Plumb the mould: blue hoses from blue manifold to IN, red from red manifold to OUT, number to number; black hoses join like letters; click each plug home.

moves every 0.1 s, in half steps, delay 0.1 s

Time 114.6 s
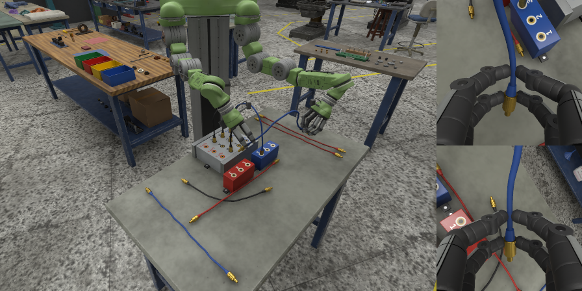C538 R528655452554580475515461409002t519492646i518510647m482513645r482487646e465613538 L600671496450584480469504595002t519513644i518495646m482489645r482515646e581624567

hold
hold
hold
hold
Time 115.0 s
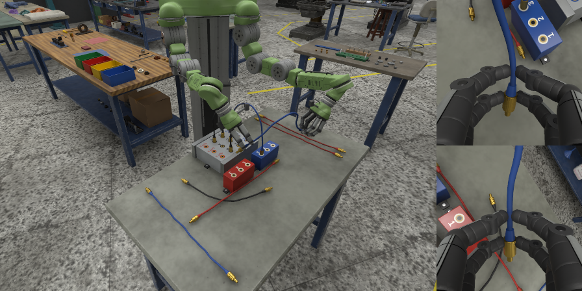C538 R526655451554580475515462409002t519492646i518510647m482513645r482487646e464614539 L599671495450584481470504595001t519513644i518495646m482489645r482515646e581624567

hold
hold
hold
hold
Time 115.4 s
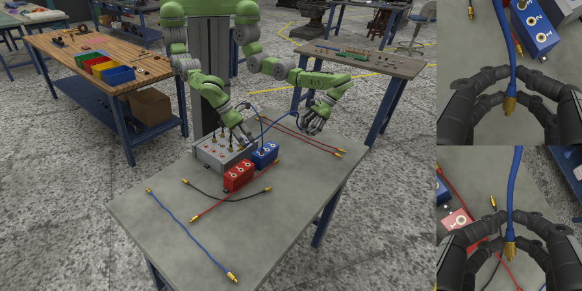C538 R527655452554580475515461409002t519492646i518510647m482513645r482487646e465614539 L600671496449584480470504595001t519513644i518495646m482489645r482515646e581624567

hold
hold
hold
R502494504
